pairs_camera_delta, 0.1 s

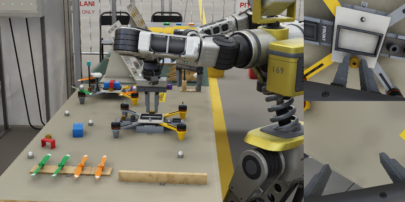R 155 -63 2076, -1 96 29, -71 -21 67, 96. L 0 31 1873, 0 96 28, -99 -3 11, 21. Base. Camera 619, 0 -96 -28

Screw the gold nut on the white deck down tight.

R: position x=+0 y=+0 z=+0 | L: position x=+0 y=+0 z=+0 rotation rx=+0.0 ry=-0.1 rz=+0.0 grip=+15 | base forward=+0 left=+0 turn_left=+0.0
